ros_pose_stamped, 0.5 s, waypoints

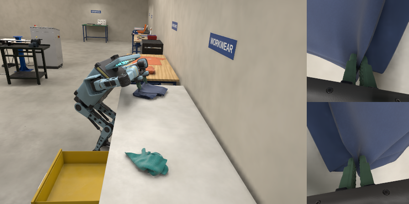R 449 -10 884, 28 0 -96, 96 -2 28, 9. L 449 194 884, 28 0 -96, -96 1 -28, 8. Base. Camera 1099 -1961 1614, -23 89 -39, 96 27 5
right_pose: {position: {x: 0.4488, y: -0.0097, z: 0.8839}, orientation: {x: 0.706, y: 0.694, z: 0.100, w: 0.101}}
right_gripper: {position: 0.0090}
left_pose: {position: {x: 0.4488, y: 0.1943, z: 0.8839}, orientation: {x: -0.697, y: 0.703, z: -0.098, w: 0.101}}
left_gripper: {position: 0.0079}
base: {forward: 0.0000, left: 0.0000, turn_left: 0.000}

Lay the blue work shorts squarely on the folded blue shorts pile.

right_pose: {position: {x: 0.4235, y: -0.0091, z: 0.8722}, orientation: {x: 0.706, y: 0.694, z: 0.100, w: 0.101}}
right_gripper: {position: 0.0054}
left_pose: {position: {x: 0.4228, y: 0.1959, z: 0.8719}, orientation: {x: -0.698, y: 0.703, z: -0.093, w: 0.096}}
left_gripper: {position: 0.0065}
base: {forward: 0.0000, left: -0.0001, turn_left: 0.000}
